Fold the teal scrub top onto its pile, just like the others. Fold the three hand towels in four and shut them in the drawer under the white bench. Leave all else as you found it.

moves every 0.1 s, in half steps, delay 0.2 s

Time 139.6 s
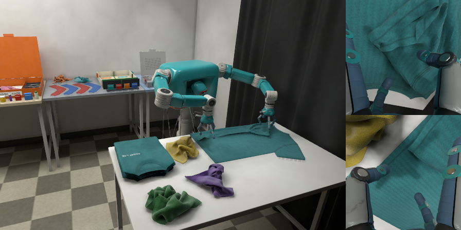C523 R559680614500600500593500537060t500463623i590500614m500537623r404500609e492616591 L673685667501600500402501520060t500537623i595500610m500464623r404500609e673625739

L494508516501534502500
L495512511500532500500
L496520505500522500500
L496528498500510500500
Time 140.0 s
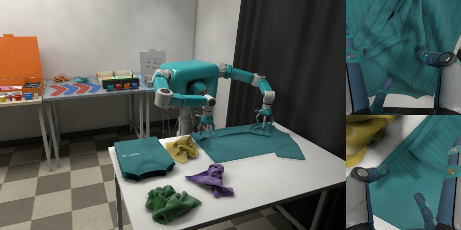C523 R559680614500600500593500537060t500463623i590500614m500537623r404500609e492616591 L672687670500600500409500541060t500537623i595500610m500464623r404500609e674625742

L493532490
L491532487e495514482
L485522479
L481510469
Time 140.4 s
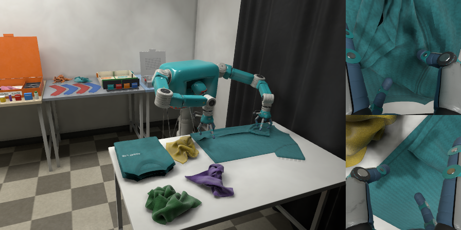C523 R559680614500600500593500537060t500463623i590500614m500537623r404500609e492616591 L671694669500600500412500548060t500537623i595500610m500464623r404500609e673628740

L479502466
L479500466
L479498466
L479496466
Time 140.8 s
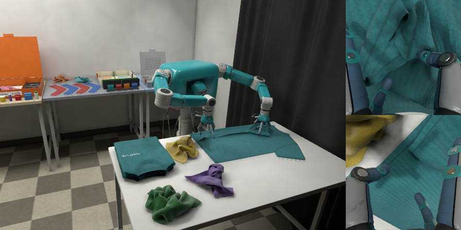C523 R559680614500600500593500537060t500463623i590500614m500537623r404500609e492616591 L667697662500600500412500548060t500537623i595500610m500464623r404500609e671631733

L479496466
L479498466
L479498466
L479498466
